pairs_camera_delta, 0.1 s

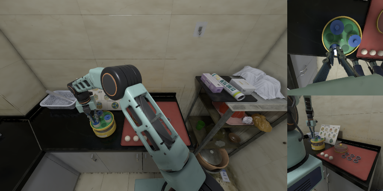R -332 166 713, 1 76 65, 94 -23 26, 12. Base. Camera 764, 0 -75 -66

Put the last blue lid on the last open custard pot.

position x=+0 y=+0 z=+0 rotation rx=-0.1 ry=+0.0 rz=-0.1 grip=+12 | base forward=+0 left=+0 turn_left=+0.0
